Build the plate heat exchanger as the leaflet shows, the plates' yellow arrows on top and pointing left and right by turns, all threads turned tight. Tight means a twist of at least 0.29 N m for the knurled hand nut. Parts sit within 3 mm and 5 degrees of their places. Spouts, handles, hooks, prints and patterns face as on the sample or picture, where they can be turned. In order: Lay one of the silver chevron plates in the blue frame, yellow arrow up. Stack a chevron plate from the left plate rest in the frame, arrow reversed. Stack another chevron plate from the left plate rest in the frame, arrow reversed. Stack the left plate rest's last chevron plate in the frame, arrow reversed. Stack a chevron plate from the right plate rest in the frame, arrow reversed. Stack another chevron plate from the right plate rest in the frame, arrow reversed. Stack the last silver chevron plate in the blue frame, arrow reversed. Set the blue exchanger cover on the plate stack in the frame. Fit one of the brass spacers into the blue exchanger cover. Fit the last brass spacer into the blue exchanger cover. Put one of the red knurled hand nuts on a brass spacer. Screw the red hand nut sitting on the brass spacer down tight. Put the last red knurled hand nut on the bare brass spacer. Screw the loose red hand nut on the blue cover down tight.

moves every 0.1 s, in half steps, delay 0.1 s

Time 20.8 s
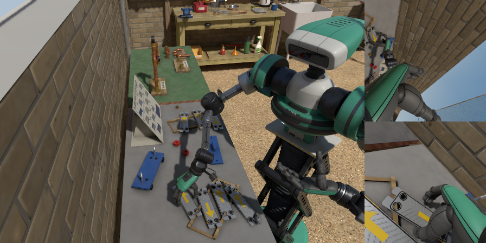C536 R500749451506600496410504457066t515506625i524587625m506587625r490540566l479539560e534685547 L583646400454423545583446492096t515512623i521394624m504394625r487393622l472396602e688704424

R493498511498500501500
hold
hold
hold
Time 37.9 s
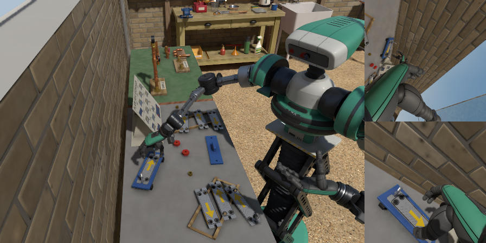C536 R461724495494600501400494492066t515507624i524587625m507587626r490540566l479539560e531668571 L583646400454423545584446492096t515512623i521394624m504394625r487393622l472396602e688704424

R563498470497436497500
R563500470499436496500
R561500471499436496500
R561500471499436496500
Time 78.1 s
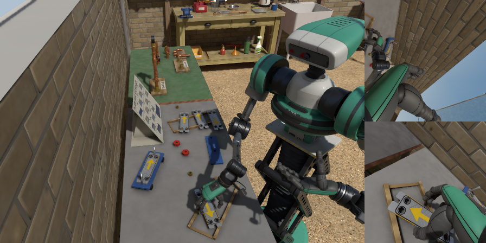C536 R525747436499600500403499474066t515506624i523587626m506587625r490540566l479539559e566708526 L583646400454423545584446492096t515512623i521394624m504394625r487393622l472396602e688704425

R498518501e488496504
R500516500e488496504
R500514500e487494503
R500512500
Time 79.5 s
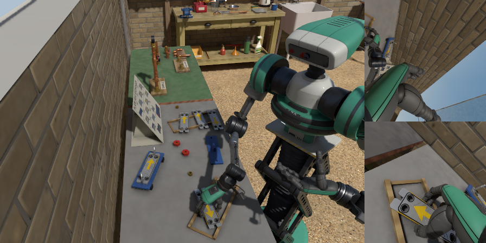C536 R525753436500600500403499474056t515512624i523583626m506582625r490540566l479539559e563707528 L583646400454423545583446492096t515512623i521394624m504394625r487393622l472396602e688704425

Rt500501500i500500499m500499500
Rt500507500i500498500m500497499r500500499l500500499
Rt501515499i500496500m500494499r500500497l500500497
Rt501517498i500493500m500492498
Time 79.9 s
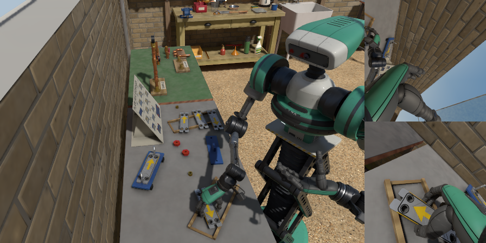C536 R525753436500600500403499474053t515512624i524580625m506580625r490540565l479539559e563707528 L583646400454423545583446492096t515512623i521394624m504394625r487393622l472396602e688704425

Rr500500497l501500497
Rt501516498i499491499m500490498r500500497l501501498
Rl501501498
Rr500500497l500500498
Rl500500498
Rr500501497l500500498
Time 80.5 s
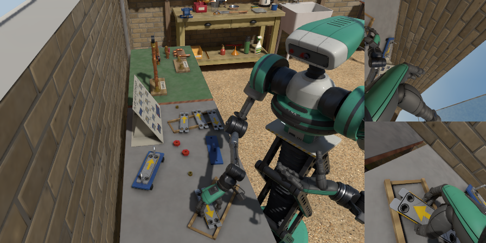C536 R525753436500600500403499474051t515514625i524580626m506580625r490540560l479540554e563707528 L583646400454423545583446492096t515512623i521394624m504394625r487393622l472396602e688704425

R501496502
R501492502r500501498l500501498
R500486500
R500482500
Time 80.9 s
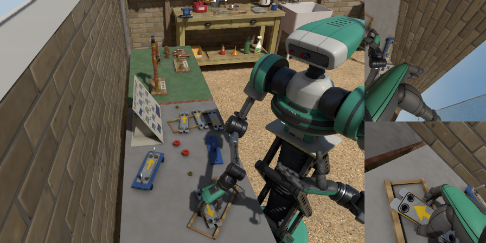C536 R525752436500600500403499474051t515514625i524580625m506579625r490541557l479541552e563707528 L583646400454423545583446492096t515512623i521394624m504394625r487393622l472396602e688704425

R500480500r499501499l500501499
R500484500
R500488500
hold
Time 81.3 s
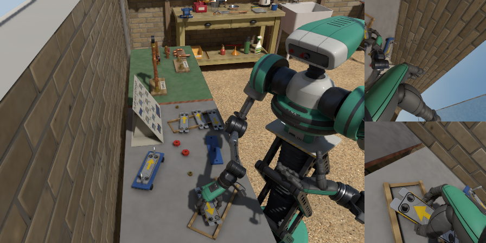C536 R525748436500600500403499474051t515514625i524580625m506579625r490542556l478542551e562707528 L583646400454423545583446492096t515512623i521394624m504394625r487393622l472396602e688704425

R500496500
hold
hold
hold
R500492500
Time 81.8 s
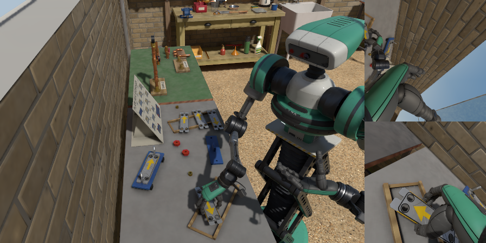C536 R525748436500600500403499474051t515514625i524580625m506579625r490542556l478542551e562707528 L583646400454423545583446492096t515512623i521394624m504394625r487393622l472396602e688704425

R500480500
R497464500
R497448500
R500434500
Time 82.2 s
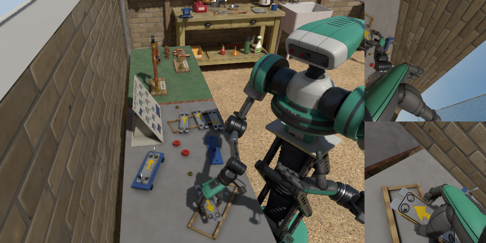C536 R524742436499600500403499474051t515514625i524580625m506579625r490542556l478542551e561706527 L583646400454423545583446492096t515512623i521394624m504394625r487393622l472396602e688704425

R500428500
R491432505500502500500e474482493
R480440514500504500500e466480499
R461456529502508499500e469484510
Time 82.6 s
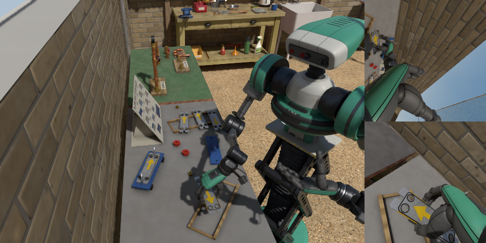C536 R523728437499600499403499475051t515514625i524580625m506579625r490542556l478542551e558704525 L584646400454423545584446492096t515512623i521394624m504394625r487393622l472396602e688704425

R444472543502510499500
R429486555503514500500
R419496563503516500500
R415500566503516500500
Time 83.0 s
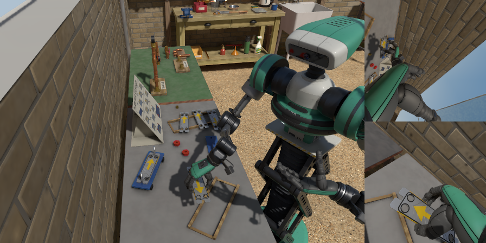C536 R511723446500600501401500483051t515514625i524580625m506579625r490542556l478542551e553702529 L583646400454423545583446492096t515512623i521394624m504394625r487393622l472396602e688704425

R415500566501516502500
R415500566501516502500
R415500566500516500500e475484533
R415500566500516500500
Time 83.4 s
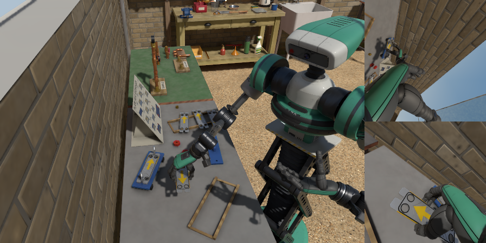C536 R495724458500600502400500493051t515514625i524580625m506579625r490542556l478542551e549700536 L583646400454423545583445492096t515512623i521394624m504394625r487393622l472396602e688704425

R415498566503516500500
R414500565503516500500
R414498565501516502500
R416500565501516502500
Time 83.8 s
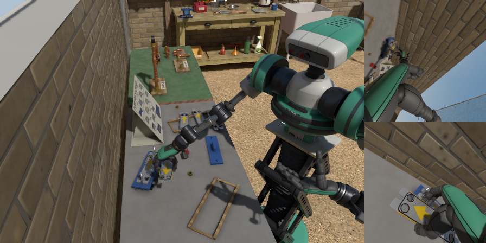C536 R475724474500600503400500506051t515514625i524580625m506579625r490542556l478542551e544696541 L583646400454423545583445492096t515512623i521394624m504394625r487393622l472396602e688704425

R416500565501518502500
R421504561501516502500
R427506556501514502500
R444512545503510500500
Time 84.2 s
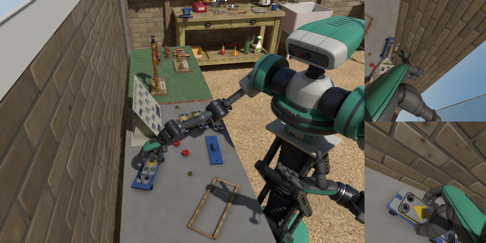C536 R458725487500600504401500517051t515514625i524580625m506579625r490542556l478542551e540692543 L583646400454423545583445492096t515512623i521394624m504394625r487393622l472396602e688704425

R463516530501508502500
R481516515
R494512505
R500506500500500500500
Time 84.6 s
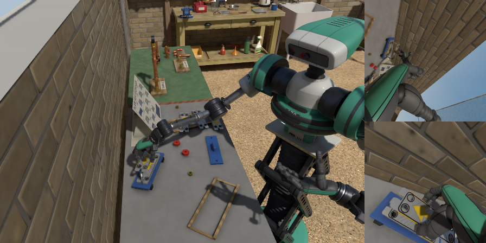C536 R451728492500600504402499522051t515514625i524580625m506579625r490542556l478542551e538690542 L583646400454423545583445492096t515512623i521394624m504394625r487393622l472396602e688704425

hold
R500500500
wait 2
R500502500
R500506500
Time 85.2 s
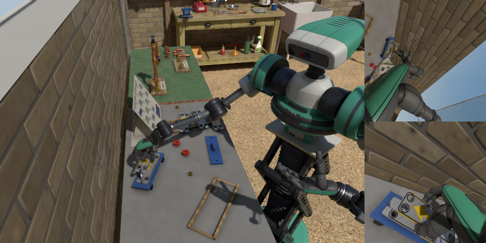C536 R451729492500600504402500522051t515514625i524580625m506579625r490542556l478542551e538690542 L583646400454423545583446492096t515512623i521394624m504394625r487393622l472396602e688704425

R502512499
R502512499
R500510500
R500506500
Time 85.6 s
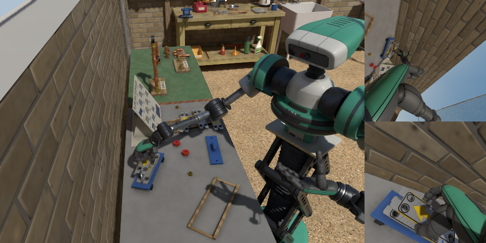C536 R451731492501600504402500522051t515514625i524580625m506579625r490542556l478542551e538691542 L583646400454423545583446492096t515512623i521394624m504394625r487393622l472396602e688704425

R500506500
R500508500
R500508500
R501506502t500517497m499491498r500501500e497496505
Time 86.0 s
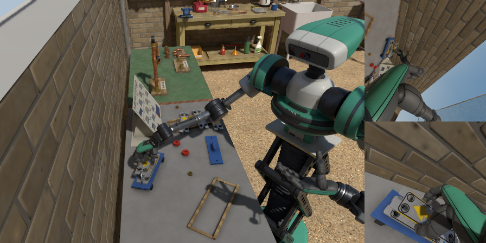C536 R451732492500600504402500522051t515514625i524580625m506579625r490542556l478542551e539691542 L583646400454423545583446492096t515512623i521394624m504394625r487393622l472396602e688704425

hold
hold
hold
hold
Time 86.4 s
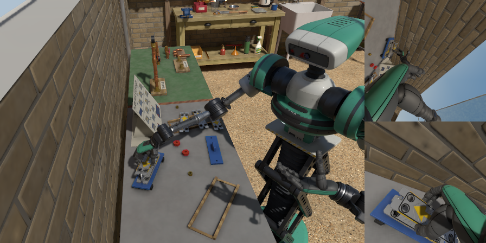C536 R451733492501600504402500522051t515514624i523580625m506579625r490543556l478542551e538690543 L583646400454423545583446492096t515512623i521394624m504394625r487393622l472396602e688704425

hold
hold
R500498497
hold
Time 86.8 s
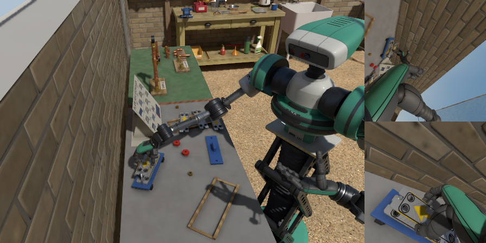C536 R451733492501600504402500522051t515514624i523580625m506579625r490543556l478542551e538690543 L583646400454423545583446492096t515512623i521394624m504394625r487393622l472396602e688704425

R500498500
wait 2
R500508500
R500520500
R502534499
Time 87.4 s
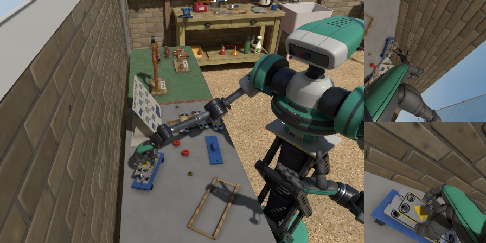C536 R451733492500600504402500522051t515514624i523580625m506579625r490543556l478542551e538690542 L583646400454423545583446492096t515512623i521394624m504394625r487393622l472396602e688704425

R502540499
R500542500
R500536500
R500526500
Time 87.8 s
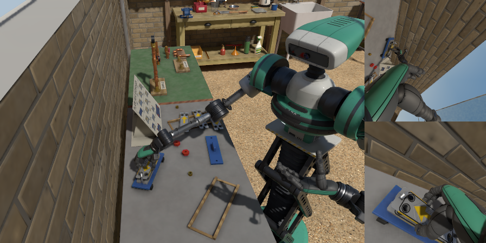C536 R451740492501600504402500522051t514514624i523580625m506580625r490543556l478542551e540692541 L583646400454423545583446492096t515512623i521394624m504394625r487393622l472396602e688704425

R500514500500502503500
hold
R500500500500500500500
hold
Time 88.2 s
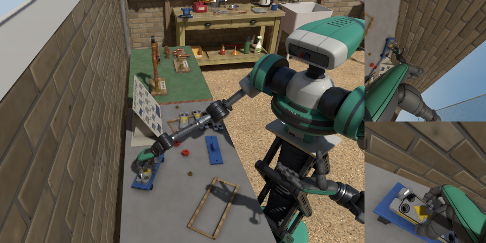C536 R451745492500600504403499523051t514514624i523580625m506579625r490543556l478542551e540692541 L583646400454423545583446492096t515512623i521394624m504394625r487393622l472396602e688704425

R500500500
Rt501513499i500494500m500493499
Rt500504500i500498500m500498500
Rt500499500i500501500m500501500
Rt500499500i500501500m500501500
Rt500499500i500502500m500502500
Rt500498500i500502500m500502500
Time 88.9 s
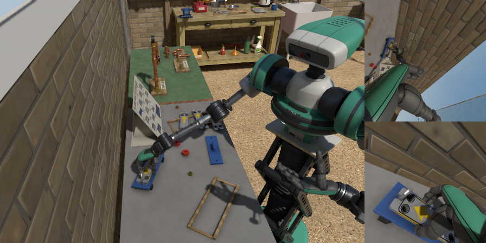C536 R451745492500600504403499522055t514512624i524581626m506581626r490543556l478542551e540692541 L583646400454423545583446492096t515512623i521394624m504394625r487393622l472396602e688704425

Rt500495500i500505500m500505500r500499501l500499501
Rt501495500i500505500m500505500r500497503
Rr500498506l501498505
Rr500499504l501499503
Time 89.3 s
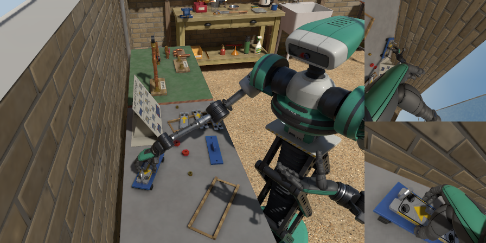C536 R451745492500600504403499522063t514508624i524586626m506586626r490541557l478541551e540692541 L583646400454423545583446492096t515512623i521394624m504394625r487393622l472396602e688704425

Rr500500503l501499506
Rr500500502
Rm501500500r500500502l500499504
Rr500500502l500500502
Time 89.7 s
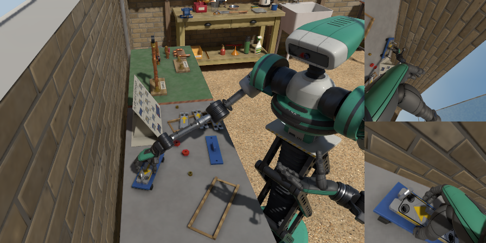C536 R451745492500600504403499522066t515506624i524587626m506587626r490540562l479540557e540692541 L583646400454423545583446492096t515512623i521394624m504394625r487393622l472396602e688704425

Rr500500502
Rr500500502
R500498500r500500502
R500490500
R500480500
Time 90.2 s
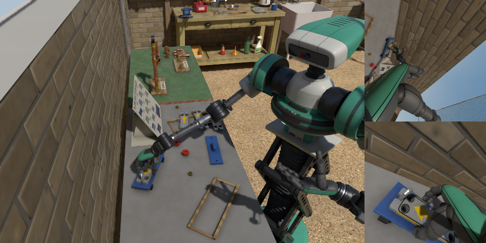C536 R451745492500600504403499522066t515506624i524587626m507587626r490540566l478539560e540692541 L583646400454423545583446492096t515512623i521394624m504394625r487393622l472396602e688704425

R500464500
R500448500
R501434502
R503430503499498498500
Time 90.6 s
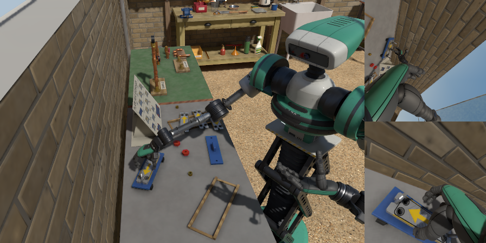C536 R451738492500600504403499522066t515506624i524587626m507587626r490540566l478539560e539692542 L583646400454423545583446492096t515512623i521394624m504394625r487393622l472396602e688704425

R508438504495496494500
R518452506493494488500
R529472513489490483500
R538486521485484479500
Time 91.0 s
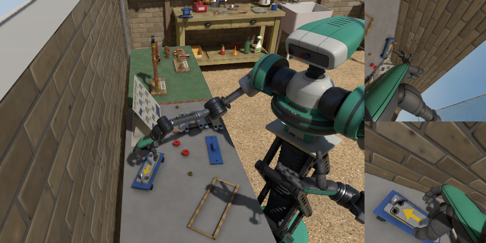C536 R453726492504600501402503520066t515506624i524587626m507587626r490540566l478539560e538690544 L583646400454423545583446492096t515512623i521394624m504394625r487393622l472396602e688704425

R544496532478482476500
R547498542477482478500
R548500556475482479500e528514575
R548500572475482482500
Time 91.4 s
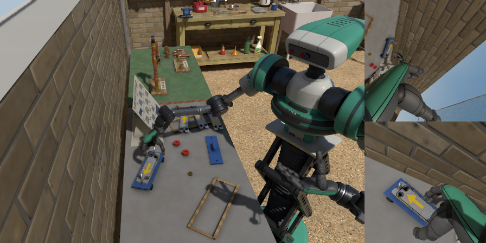C536 R464724499521597487402522505066t515506624i524587626m507587626r490540566l478539560e541693554 L583646400454423545583446492096t515512623i521394624m504394625r487393622l472396602e688704425

R548502587474484487500
R547500596477486493500
R545500603482488497500
R543500604486492501500
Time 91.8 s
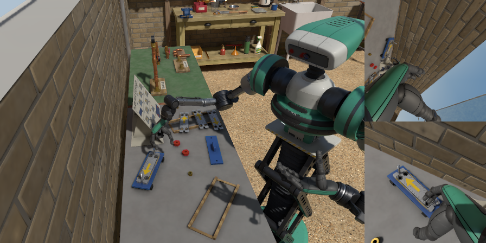C536 R474723517530592474405528490066t515506624i524587626m507587626r490540566l478539560e551695572 L583646400454423545583446492096t515512623i521394624m504394625r487393622l472396602e688704424

R543502604490494503500
R542502602491496505500
R540500604495496507500
R543500604499498508500
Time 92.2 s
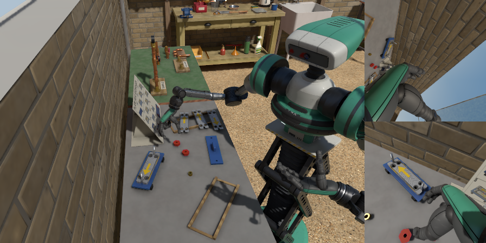C536 R482723538528590467404524484066t515506624i524587626m507587626r490540566l478539560e567697585 L583646400454423545583446492096t515512623i521394624m504394625r487393622l472396602e688704424

R545500603500498510500
R545502600502498509500
R547502599505498509500
R549500599507498512500
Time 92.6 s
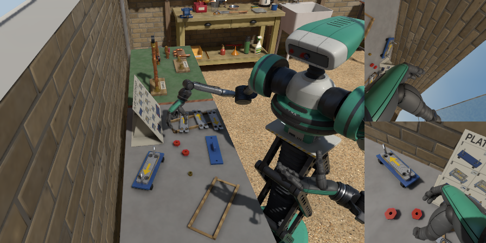C536 R491723560521592468403516483066t515506624i524587626m507587626r490540566l478539560e582698591 L583646400454423545584446492096t515512623i521394624m504394625r487393622l472396602e688704424

R552500596510498512500
R554500595512498511500
R556500594513498510500
R556500594514498511500
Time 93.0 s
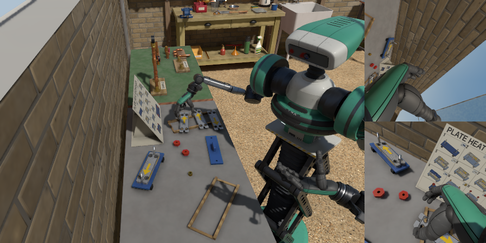C536 R502723580513596475402508482066t515506624i524587626m507587626r490540566l478539560e597698592 L583646400454423545584446492096t515512623i521394624m504394625r487393622l472396602e688704424

R559500591517498512500
R562500589519498511500
R561502585520498509500
R559506579520498509500
